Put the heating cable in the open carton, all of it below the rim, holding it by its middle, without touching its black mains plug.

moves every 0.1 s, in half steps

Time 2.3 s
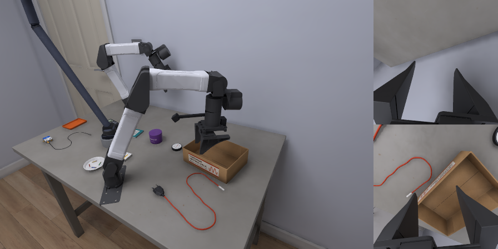C529 R506612408498600501486499599075 L464598537548588494489512599075

hold
R500500494500504500500
R502502485500512500497
R505506469500524500500
R508510451500534500495
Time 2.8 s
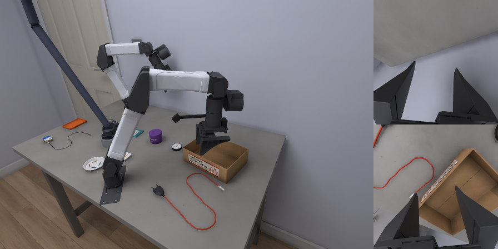C529 R506612405499600501494499600067 L464598537548588494489512599075

R510512435500542500500
R511514427500548500494
R511516424500550500500
R514518424500550503494
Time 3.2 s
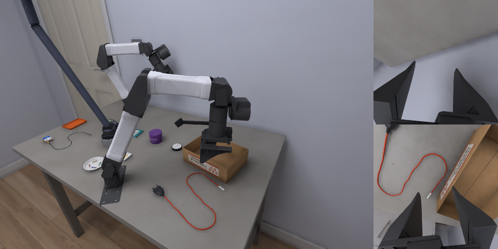C529 R509613393501600500520499598055 L464598537548588494489512599075

R514520422500548503500
R515522420500548503493
R515518420500550500500
R518518423499550498494
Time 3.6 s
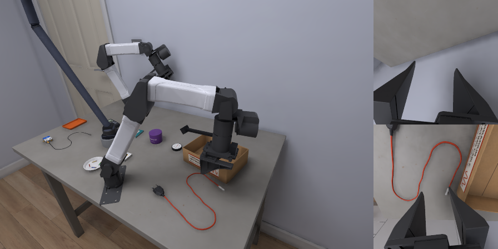C529 R510616381499600501543500590048 L464598537548588494489512599075

R519520425499550498500
R519522428499550498497
R516526430500550500500
R514530434500550500500
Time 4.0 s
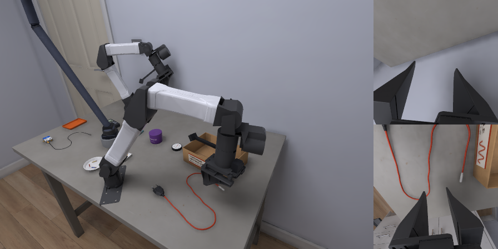C529 R512620368500600500569500572039 L464598537548588494489512599075

R512532441499546498500
R511532448499538498500
R507526462499528498500
hold
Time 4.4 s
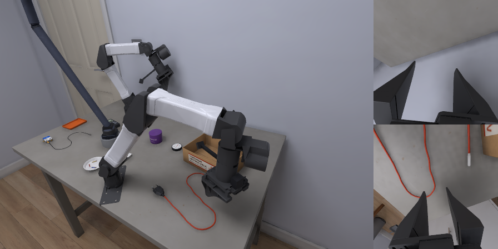C529 R514623360502600499582499557039 L464598537548588494489512599075

R499516490
hold
hold
R498530491
R497554481
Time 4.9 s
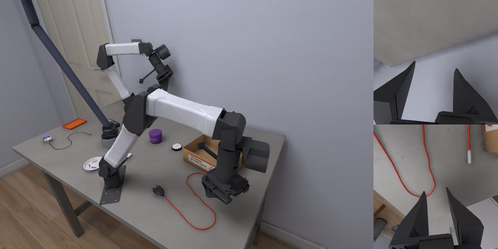C529 R514623360502600499583499556039 L464598537548588494489512599075

R497572479
R497578484
R496570493
R495560497
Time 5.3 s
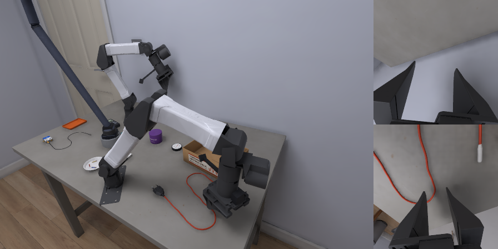C529 R515634357501600499584499555039 L464598537548588494489512599075

R493552498503498503500
R493548498
R494540500
R494534500501500504500
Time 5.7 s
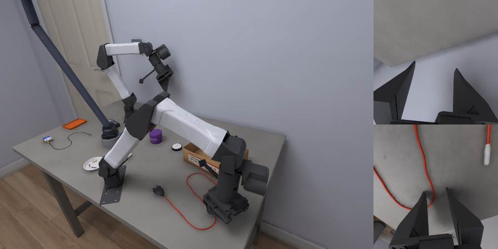C529 R515638357502600500583498555039 L464598537548588494489512599075

R494534500501500504461
hold
hold
hold
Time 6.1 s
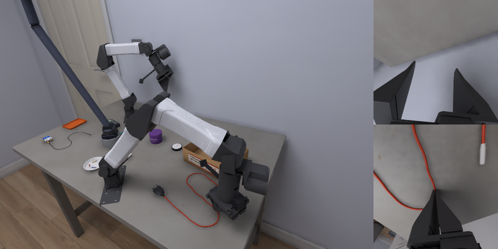C529 R516638357504600500583496555002 L464598537548588494489512599075

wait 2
R482524497
R482510497499498508500
R485480498496494501500
R490446498492488491500
R492408497486480481500
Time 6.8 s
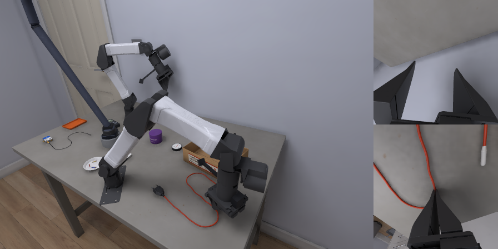C529 R515635358506600499581496559002 L464598537548588494489512599075

R495378494481472472500
R499364496478468466500
R503368497477466467500
R503376497476464470500
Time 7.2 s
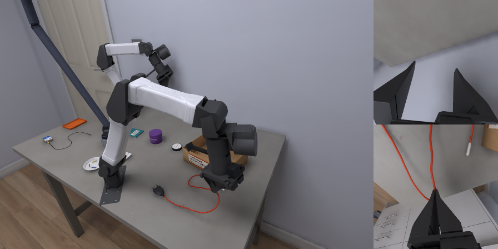C529 R515613357525596491568489573002 L464598537548588494489512599075

R502380496475464471500
R505372496474466470500
R506362498471468467500
R509354498470468465500
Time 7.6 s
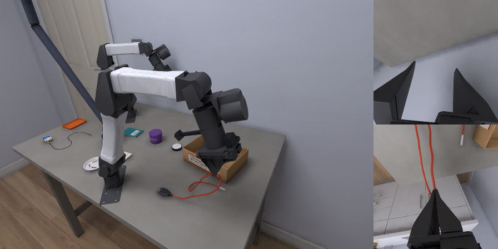C529 R516595356542590485551491586002 L464598537548588494489512599075

R506354498468468467500
R503360500468470470500
R498370504468470472500
R498388507468470475500
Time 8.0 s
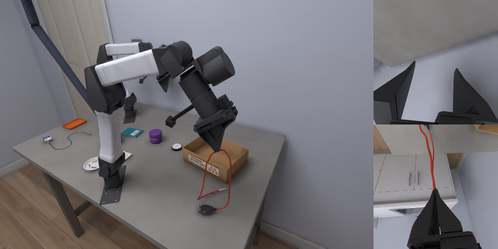C529 R517574356559578479534499594002 L464598537548588494489512599075

R498406504467472478500
R498426501467474481500
R500438500467474481500
R502444499466474479500
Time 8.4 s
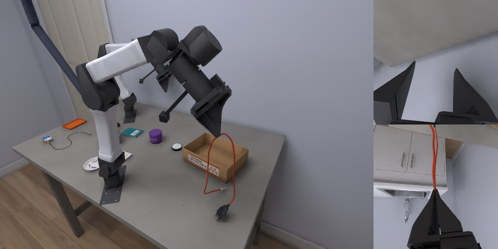C529 R517564356568570477521511597002 L464598537548588494489512599075

R500446500466476482500
R500440500466476482500
R503428503464478481500
R499410511462478478500
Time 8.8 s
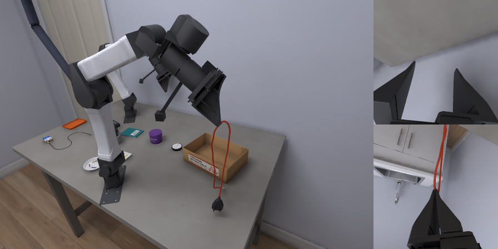C529 R517554356578557475508530595002 L464598537548588494489512599075

R500392524461478473500
R501382534459478472500
R503374543458480470500
R501382552459480475500
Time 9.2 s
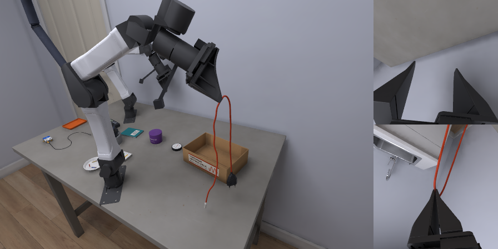C529 R518541361586544475501547588002 L464598537548588494489512599075

R497398564460480479500
R495422579463480485500
R494446593465480491500
R493464604466478495500
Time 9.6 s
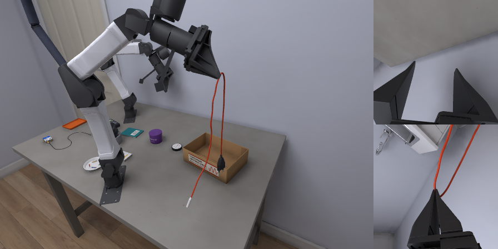C529 R518529377592534479493566575002 L464598537548588494489512599075

R491478611466478498500
R493486620467478499500
R497488627469476501500
R497488627470476499500
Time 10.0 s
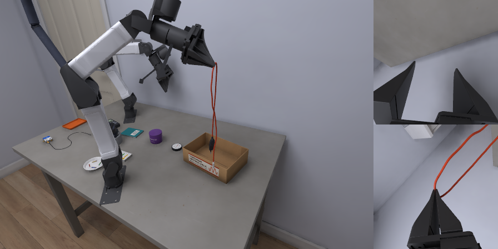C529 R517528397594532486482578560002 L464598537548588494489512599075

R497492622469478501500
R500492612472480501500
R499490599476482500500
R498490586482486497500
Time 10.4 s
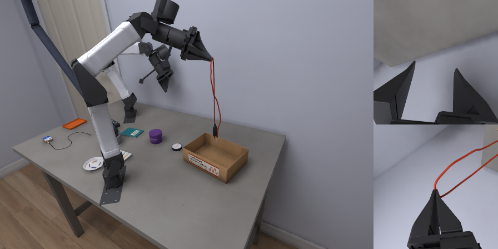C529 R517528414594532491475585547002 L464598537548588494489512599075

R498490574485488498500
R500490561490492498500
R502490551
R502492538496496498500
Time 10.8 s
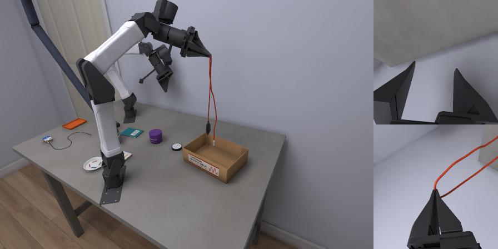C529 R517528426595531495473588540002 L464598537548588494489512599075

R500496527
hold
hold
hold
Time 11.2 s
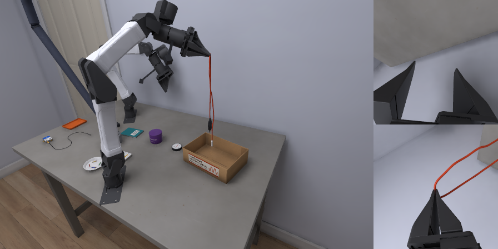C529 R517528429595531496472588539002 L464598537548588494489512599075

hold
hold
hold
hold
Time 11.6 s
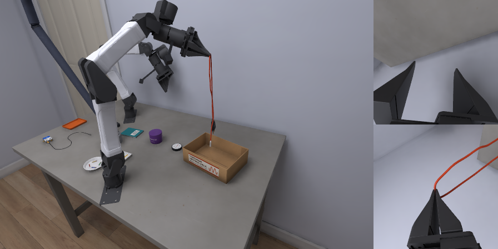C529 R517528429595531497472588539002 L464598537548588494489512599075

hold
hold
hold
hold
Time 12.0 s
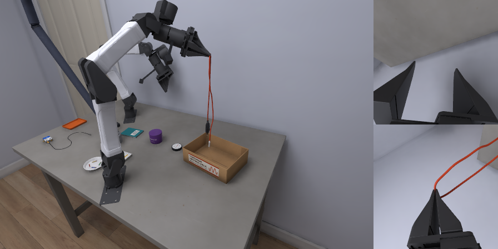C529 R517528429595531497472588539002 L464598537548588494489512599075

hold
hold
hold
hold
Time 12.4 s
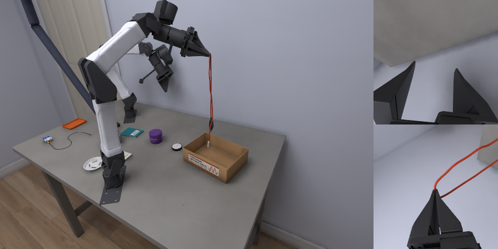C529 R517528429595531497472588539002 L464598537548588494489512599075

hold
hold
hold
hold
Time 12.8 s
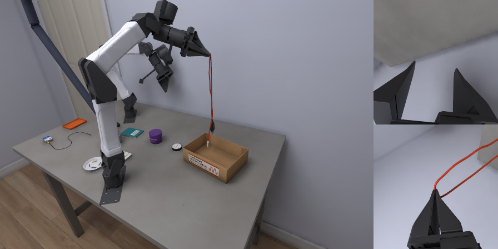C529 R517528429595531497472588539002 L464598537548588494489512599075

hold
hold
hold
hold
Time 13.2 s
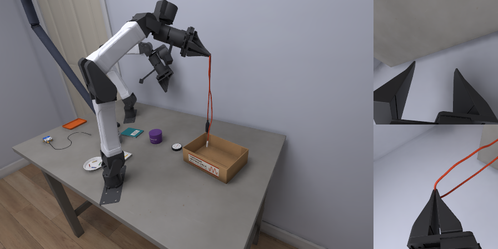C529 R517528429595531497472588539002 L464598537548588494489512599075

R500494500
hold
hold
hold
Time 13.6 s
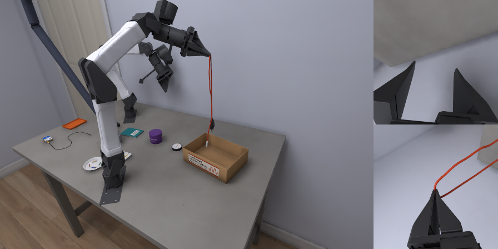C529 R517528429595531497472588539002 L464598537548588494489512599075

hold
hold
hold
hold
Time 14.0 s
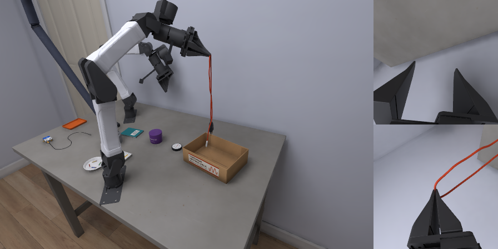C529 R517528429595531497472588539002 L464598537548588494489512599075

hold
hold
hold
hold
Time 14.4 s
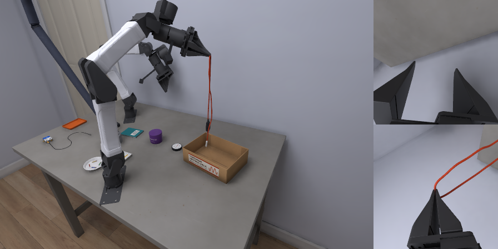C529 R517528429595531497472588539002 L464598537548588494489512599075

hold
hold
hold
hold
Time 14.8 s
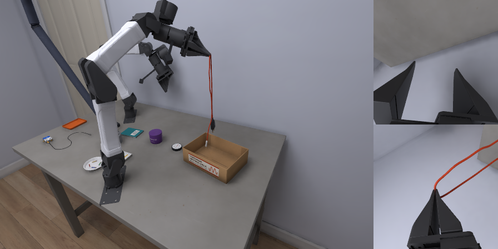C529 R517528429595531497472588539002 L464598537548588494489512599075

hold
hold
hold
hold
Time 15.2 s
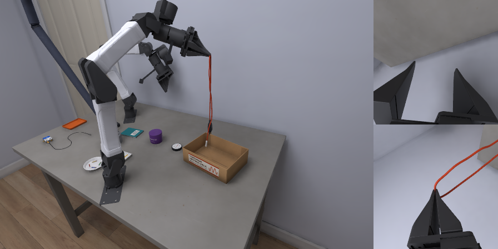C529 R517528429595531497472588539002 L464598537548588494489512599075

hold
hold
hold
hold
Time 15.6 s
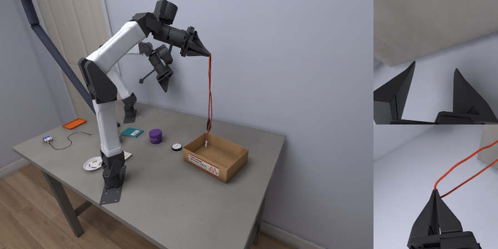C529 R517528429595531497472588539002 L464598537548588494489512599075

hold
hold
hold
hold
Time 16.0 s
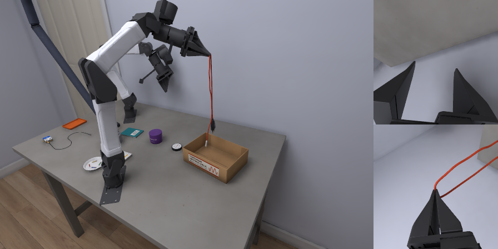C529 R517528429595531497472588539002 L464598537548588494489512599075

hold
hold
hold
hold
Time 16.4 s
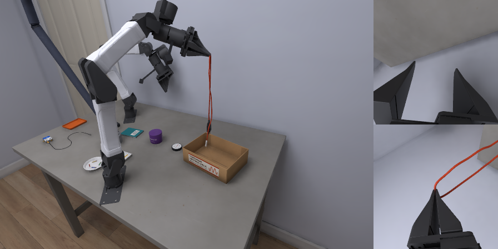C529 R517528429595531497472588539002 L464598537548588494489512599075

hold
hold
hold
hold
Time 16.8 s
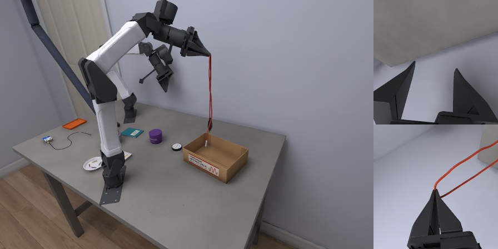C529 R517528429595531497472588539002 L464598537548588494489512599075

hold
hold
R497514500500502506500
R494538500501502513500
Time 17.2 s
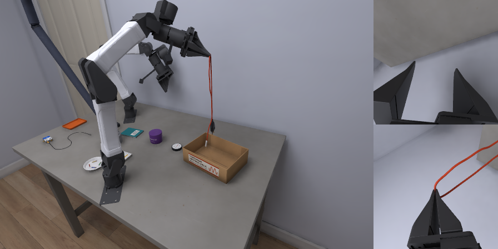C529 R516529428594533496471587539002 L464598537548588494489512599075

R491570502501500523500
R490602504501498531500
R490624498500500537500
R494624487500502537500
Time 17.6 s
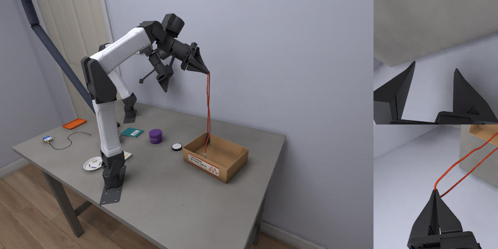C529 R516547430587550497455581538002 L464598537548588494489512599075

R510602472504506531500
R528578462503508524500
R551552452503510516500
R570544449501510513500
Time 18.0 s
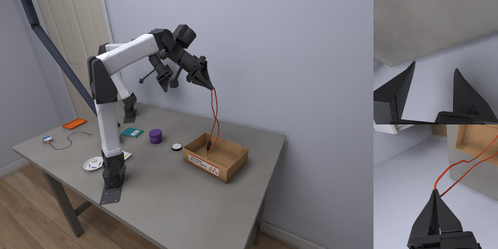C529 R521558423580560494448574542002 L464598537548588494489512599075

R583534446499510511500
R589522446501510507500
R587516445501510504500
R580522446501508507500
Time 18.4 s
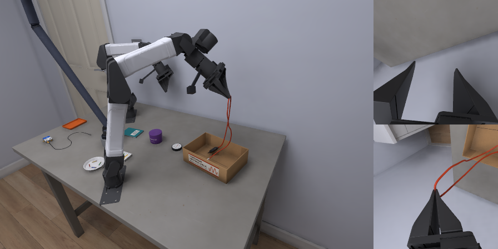C529 R533563415577563490447572545002 L464598537548588494489512599075

R567546455502506514500
R549576468503504524500
R520604480503502534500
R494620490504500539500
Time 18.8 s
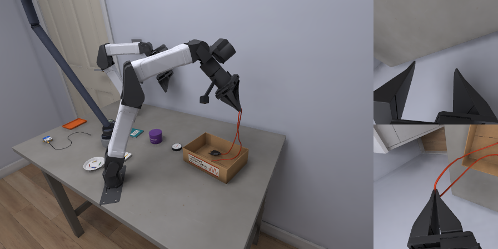C529 R542573410569571489441565548002 L464598537548588494489512599075

R473618497506500537500
R462616499505500533500
R469588498503500524500
hold
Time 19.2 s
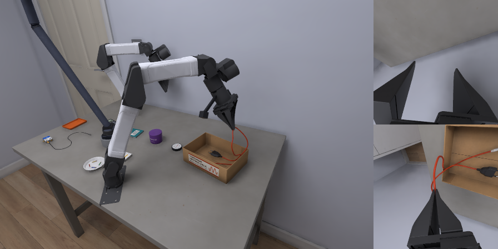C529 R538592410554584491429551548002 L464598537548588494489512599075

R492508497503502503500
hold
hold
R481514487505506503500
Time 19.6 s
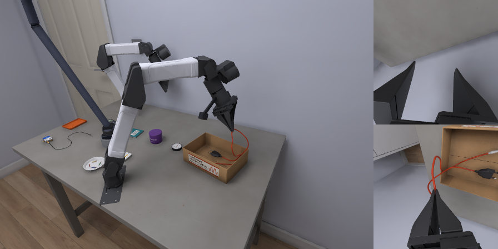C529 R537593409553585491428550548002 L464598537548588494489512599075

R465536478509510511500
R444560475513516518500
R430574481514518522500
R421580500514516522500
